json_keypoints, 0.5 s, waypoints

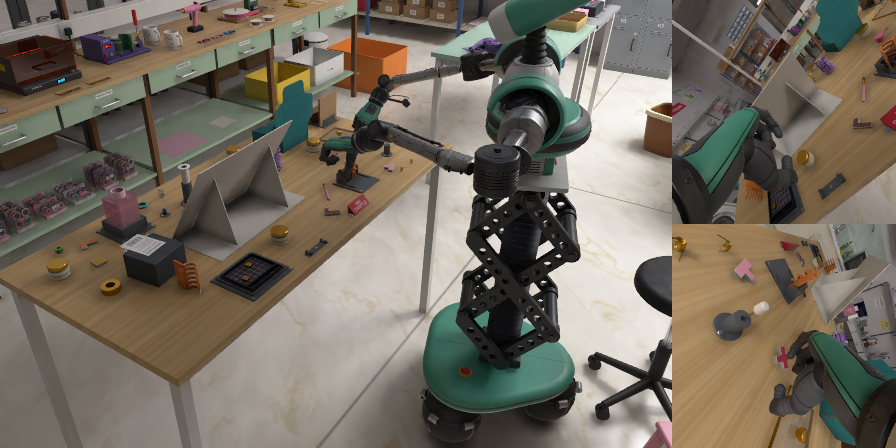R 569 -359 37, 31 -5 -95, 13 99 0, 28, tips 16 18 107, 16 77 108, 6 44 74, -10 40 66, -22 40 60. L 507 280 230, 34 4 -94, -84 47 -28, 18, tips 17 -24 106, 17 -70 108, 6 -44 74, -10 -40 66, -21 -39 60. Base. Camera 97 1725 1004, 23 -82 -53, -96 -26 0
{"right": {"points": [531.2, -353.5, 150.8, 565.8, -382.5, 37.1, 572.1, -335.4, 36.9], "thumb": [16.1, 17.6, 106.6], "index": [16.0, 76.6, 107.7], "middle": [6.0, 43.7, 74.4], "ring": [-10.0, 40.3, 66.3], "little": [-21.7, 39.6, 59.7]}, "left": {"points": [466.8, 275.9, 342.8, 491.1, 289.2, 224.5, 523.0, 271.1, 235.2], "thumb": [16.8, -23.8, 106.3], "index": [16.8, -70.1, 107.8], "middle": [6.0, -43.7, 74.3], "ring": [-9.7, -40.3, 66.4], "little": [-21.5, -39.1, 59.8]}, "base": [0.0, 0.0, 0.000]}

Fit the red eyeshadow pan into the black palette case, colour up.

{"right": {"points": [554.1, -319.4, 139.2, 589.0, -348.2, 25.5, 594.9, -300.8, 25.4], "thumb": [15.4, 17.2, 106.5], "index": [15.8, 76.6, 107.7], "middle": [6.0, 43.7, 74.5], "ring": [-9.8, 40.4, 66.7], "little": [-21.4, 39.6, 59.8]}, "left": {"points": [467.2, 276.2, 342.8, 491.5, 289.5, 224.4, 523.4, 271.4, 235.1], "thumb": [17.4, -24.0, 106.3], "index": [16.4, -70.1, 107.8], "middle": [6.0, -43.8, 74.3], "ring": [-9.7, -40.3, 66.5], "little": [-20.4, -39.2, 59.8]}}
